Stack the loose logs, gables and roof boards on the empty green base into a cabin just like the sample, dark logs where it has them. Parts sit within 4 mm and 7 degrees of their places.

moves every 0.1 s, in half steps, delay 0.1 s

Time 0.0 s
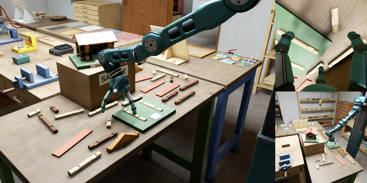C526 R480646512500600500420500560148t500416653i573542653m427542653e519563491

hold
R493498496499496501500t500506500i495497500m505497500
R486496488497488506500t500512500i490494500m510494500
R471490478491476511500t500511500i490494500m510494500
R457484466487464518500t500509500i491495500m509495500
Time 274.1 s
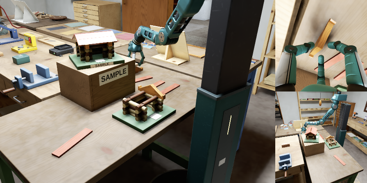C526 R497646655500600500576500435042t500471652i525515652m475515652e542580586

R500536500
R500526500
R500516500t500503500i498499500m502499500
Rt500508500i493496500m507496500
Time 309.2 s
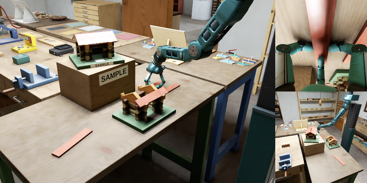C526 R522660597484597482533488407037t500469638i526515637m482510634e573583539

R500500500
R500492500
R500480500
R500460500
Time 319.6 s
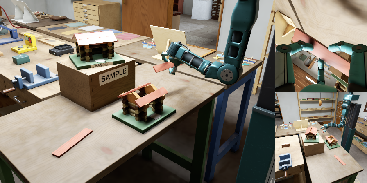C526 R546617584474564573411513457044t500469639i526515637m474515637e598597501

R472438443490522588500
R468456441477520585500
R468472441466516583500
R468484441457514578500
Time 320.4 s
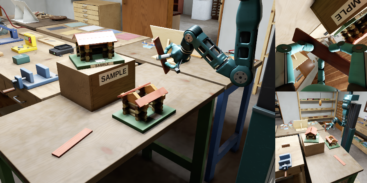C526 R532602558435542563453412510044t500469639i526515637m474515637e609597495

R466500441423512550500
R464500440419514542500
R464498440417518533500
R466500441413522524500
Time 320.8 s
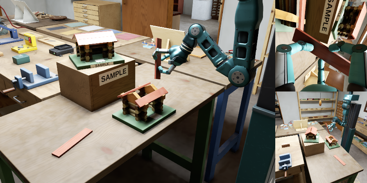C526 R525602545425549545487423562044t500469639i526515637m474515637e608597494

R466502441412526516500
R464504440414530507500
R463508438418536500500
R463512438418542493500
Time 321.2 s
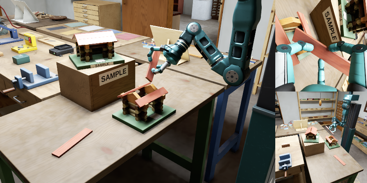C526 R518603531428564526511474596044t500469639i526515637m474515637e604597497

R463522438423546484500
R463532441431548477500
R468544451446544471500
R475550461460536470500
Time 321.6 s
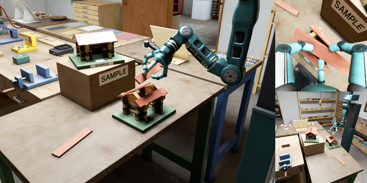C526 R511609518445583509545520587044t500469639i526515637m474515637e601597500

R485546477477522474500
R492536491490510481500
R497518497
R500504500500500497500
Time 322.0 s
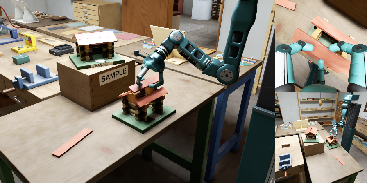C526 R508619514461592503561523576044t500469639i526515637m474515637e596597502

hold
hold
R503510497
R505518497
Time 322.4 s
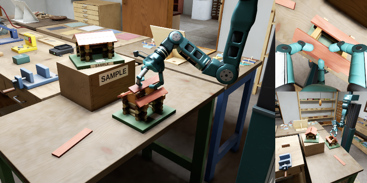C526 R508619514461592504561522576044t500469639i526515637m474515637e596597502

R504520498
R500516500497500500500
R497514503
R493514505500500500500
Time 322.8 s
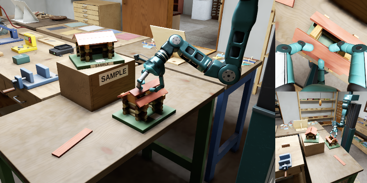C526 R509623513462592502561523576044t500469639i526515637m474515637e598597501

R495512503
R499510502
R501506498
R501502498
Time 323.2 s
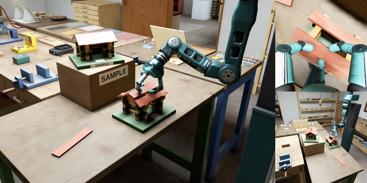C526 R508625514462592503561523576044t500469639i526515637m474515637e598597501

hold
hold
R499498502t500500499
R500496503i496498499m504498499
R502494501t500498501i501500502m499500502
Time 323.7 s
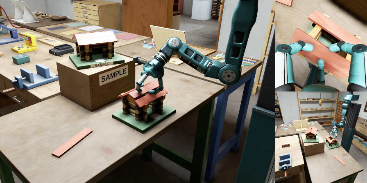C526 R508625514462592503561523576044t500469638i526515637m474515637e598597501

R502494501t500497501i504502503m496502503
R502496501t500497501i504503503m495503503
R501496498i504502502
R503492497i502501501m498501501
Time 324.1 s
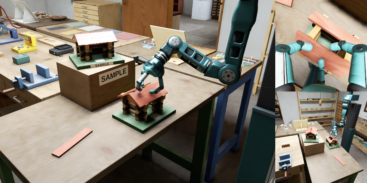C526 R508624514462592503561523576052t500466639i530517640m470517640e598597501

R505488497
R505482497
R500474497t500499501
R485462493497502497500
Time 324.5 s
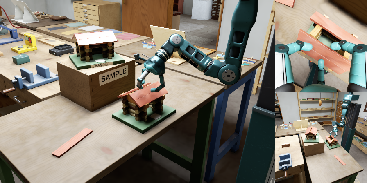C526 R509621513462592503561523576054t500466639i531518641m469518641e598597501

R467456483494504495500t500498503i502501502m498501502
R439462471491506492500
R413472458486508489500i501501502
R401486450483510486500m500500501
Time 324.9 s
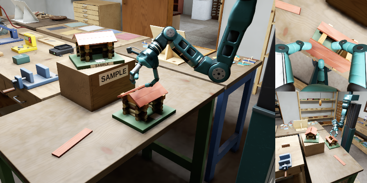C526 R500613509466594499564524573058t500464642i532519642m467519642e588596504

R398500448483512486500
R404522450485512487500t500499500
R415542456488510490500t500499501
R433568466491508492500
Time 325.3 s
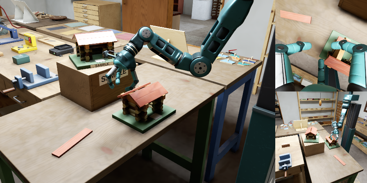C526 R478615497476597490573524564058t500463643i533519643m468519643e567590506

R447588473492506494500
R463604482493504496500
R476610491496504499500
R490598497
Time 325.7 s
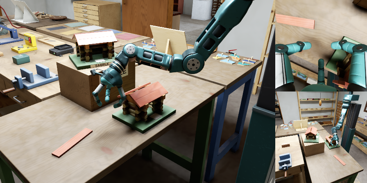C526 R468634492481597485577524560058t500463644i532519643m468519643e558586504

R496576499
R500552500
R502534501
R502516501500500500500
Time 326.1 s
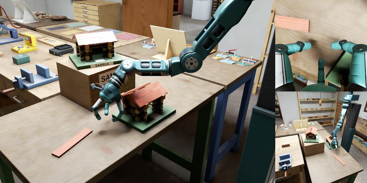C526 R467649491481597486577524559058t500463644i532519643m468519643e556585504

R502506501
hold
R502500501
B501500501
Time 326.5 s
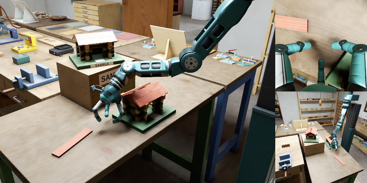C526 R467650491481597486577524559058t500463644i532519643m468519643e556585504

B508500508
B520500522
R496502502 B534501538
R492506503 B546502552
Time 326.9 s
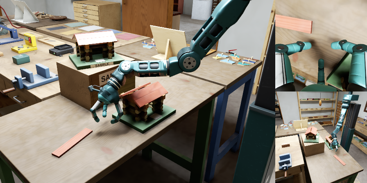C526 R464649488481597485575524562058t500463644i532519643m468519643e553585505

R492506503 B555503560
R494504500 B560504565
B560504565
B555503559
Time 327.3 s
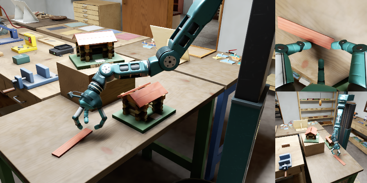C526 R446650476485597481562524575058t500463644i532519643m468519643e533585508

B548502551
B538502541
B525501527
R503498501 B510501510
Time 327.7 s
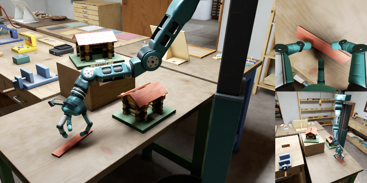C526 R434651463488597480550524583058t500463644i532519643m468519643e514585508

R505496502
hold
hold
hold
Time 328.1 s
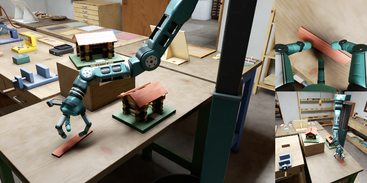C526 R434650463488597480550524583058t500463644i532519643m468519643e511585508

hold
hold
hold
hold
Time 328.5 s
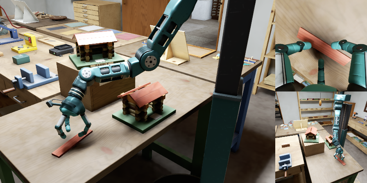C526 R433651463488597479550524583058t500463644i532519643m468519643e512585508

R506498494 B500500500
R507498492
R503500494500498500500
R501500497
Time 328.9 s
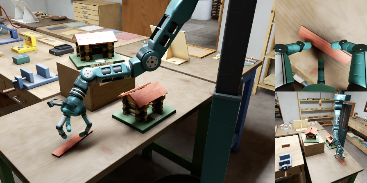C526 R435650462488597479549524584058t500463644i532519643m468519643e512585508

hold
hold
R497508495
R491516489
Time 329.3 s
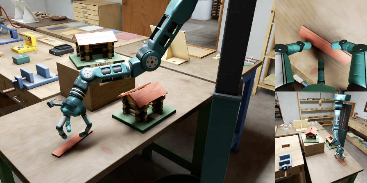C526 R435650462488597479549524584058t500463644i532519643m468519643e512585508

R491520487
R491520491
R496524497
R500524500
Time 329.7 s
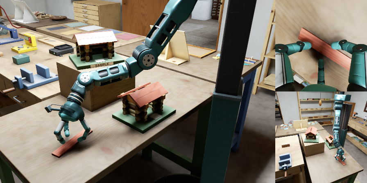C526 R433655459488597479549524584058t500463644i532519643m468519643e509583506

R503522501
R500514500t500502497i497498496m502499496
R498510501t500508493i492496493m507496493
R499508498t500511493i490494494m510494494
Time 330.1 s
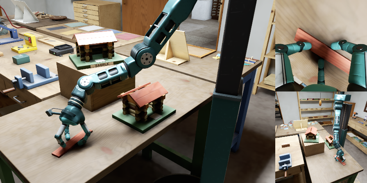C526 R433659459488597479549524584054t500464642i530518641m469518641e506581505

R499506498t500509496i491495497m509495497
R499506498i499499499m498501500
Rt500502500
Rt500500501i498499499m502499499
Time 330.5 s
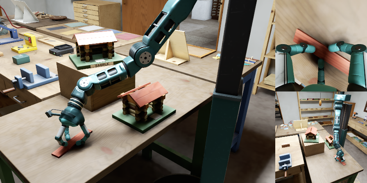C526 R433660459488597479549524584041t500475636i525515637m472516637e505580505

Rt500492503i496497498m506497497
Rt500494503i494497498m508495497
hold
hold
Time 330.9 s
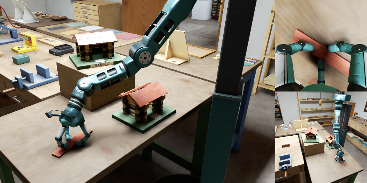C526 R433660459488597479549524584044t500469639i525515637m473516637e505580505

R501494502
R500486500
R500472500i494496497
R503456501
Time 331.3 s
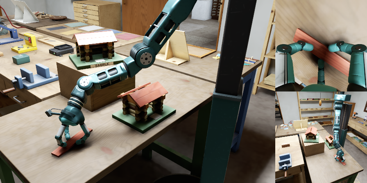C526 R433658459488597479549524584044t500469640i526515637m474515637e506581505

R504452503
R501470502
hold
hold
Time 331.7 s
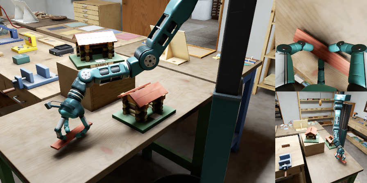C526 R433650459488597479549524584044t500469640i526515637m474515637e510583506

hold
hold
hold
hold
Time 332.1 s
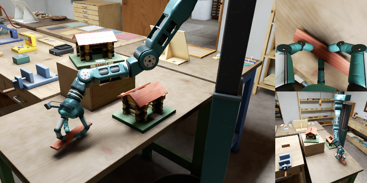C526 R433651459488597479549524584044t500469640i526515637m474515637e510583506

hold
hold
hold
hold
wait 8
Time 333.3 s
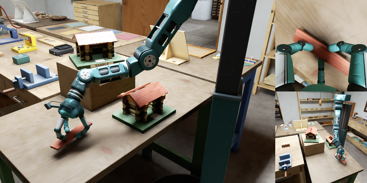C526 R433651459488597479549524584044t500469640i526515637m474515637e510583506

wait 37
R500490500
R501478502
R501460502
R503440505
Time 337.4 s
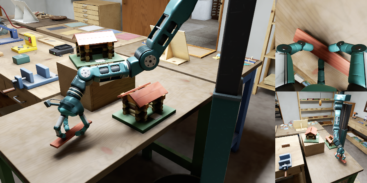C526 R433647460488597479549524584044t500469640i526515637m474515637e510584507

R507418512500502500500
R513404523500506500500
R522402540502510499500
R530408559501512497500
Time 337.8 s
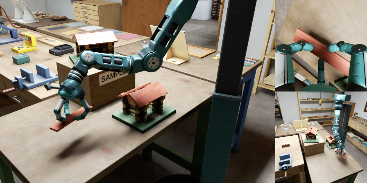C526 R435629463486597480551524582044t500469640i526515637m474515637e514586508

R543430582501516497500
R551452597502520499500
R554472607502522499500
R557488612499524498500
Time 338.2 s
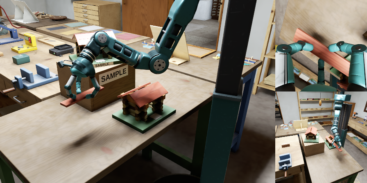C526 R446615485484597482563524574044t500469640i526515637m474515637e525592517

R559500611499524498500
R558506610501522497500
R549508594502518499500
R539510575502516499500
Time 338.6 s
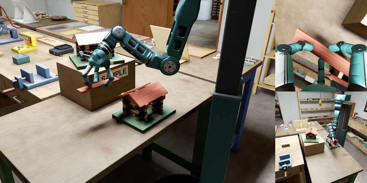C526 R457615505481597484574524563044t500469640i526515637m474515637e536595522

R526514552502512499500
R516516532
R508510514502502499500
hold
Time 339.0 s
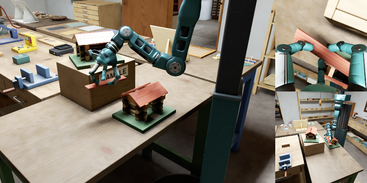C526 R462617515480597486578524558044t500469640i526515637m474515637e544597523

hold
hold
hold
hold
B498500500
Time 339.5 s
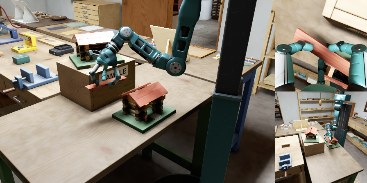C526 R462618515481597486578524558044t500469640i526515637m474515637e544597523

B497500500
B496500500
B495500500
B494500500
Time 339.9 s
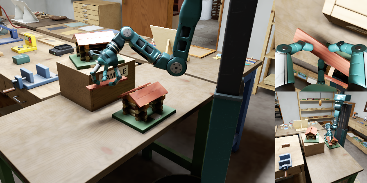C526 R463618515481597486578524558044t500469640i526515637m474515637e545597523

B494500500
B493500500
B492500500
B491500500
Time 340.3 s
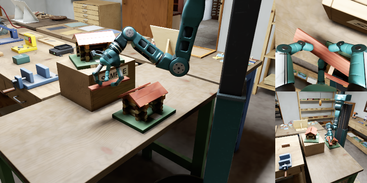C526 R466618514481597486578524558044t500469640i526515637m474515637e548597521

B491500500
B490500500
B490500500
B489500500
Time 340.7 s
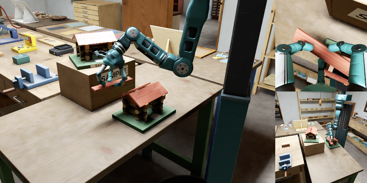C526 R470618512481597486578524558044t500469640i526515637m474515637e552597520

B489500501
B489500501
B490500500
B490500500
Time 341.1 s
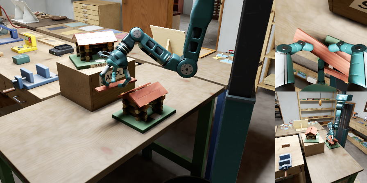C526 R474618510481597486578524558044t500469640i526515637m474515637e556597518

R498500501 B489500500
B489500500
B490500500
B491500500
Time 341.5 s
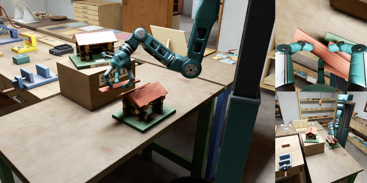C526 R478618509481597486578524558044t500469640i526515637m474515637e560597516

B492500500
B492500500
B493500500
B494500500
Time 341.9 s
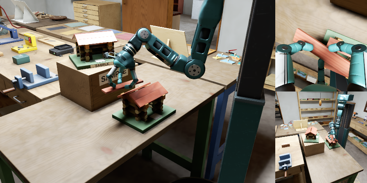C526 R481618507481597486578524558044t500469640i526515637m474515637e564597515

B495500500
B495500500
B496500500
hold
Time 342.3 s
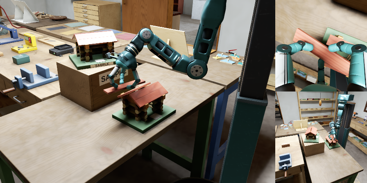C526 R484618506481597486578524558044t500469640i526515637m474515637e566597514

B499500500
hold
B499500500
B497500500
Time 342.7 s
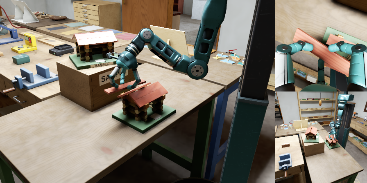C526 R484618506481597486578524558044t500469640i526515637m474515637e566597514

B496500500
B495500500
B493500500
B492500500
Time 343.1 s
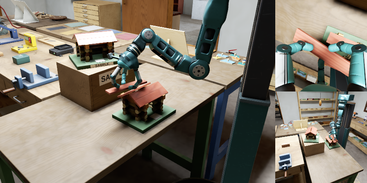C526 R486618505481597486578524558044t500469640i526515637m474515637e568597513

B491500500
B490500500
B490500500
B490500500
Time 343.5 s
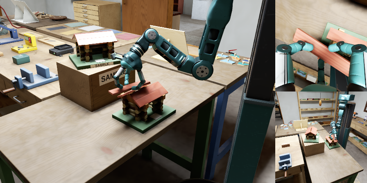C526 R490618504481597486578524558044t500469640i526515637m474515637e571597512

B490500500
B490500500
B491500500
B491500500
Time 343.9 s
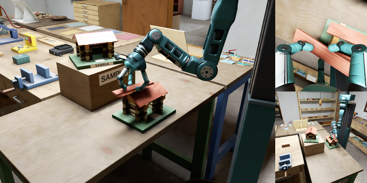C526 R494618502481597486578524558044t500469640i526515637m474515637e576597510

B492500500
B494500500
B495500500
B496500500
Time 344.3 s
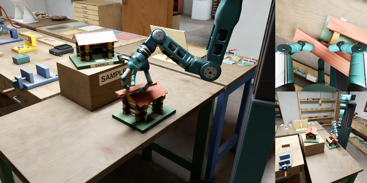C526 R497618501481597486578524558044t500469640i526515637m474515637e579597509

hold
hold
B499500500
B497500500
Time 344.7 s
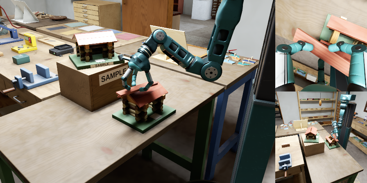C526 R497618501481597486578524558044t500469640i526515637m474515637e580597509

B495500500
B493500500
B492500500
B491500500
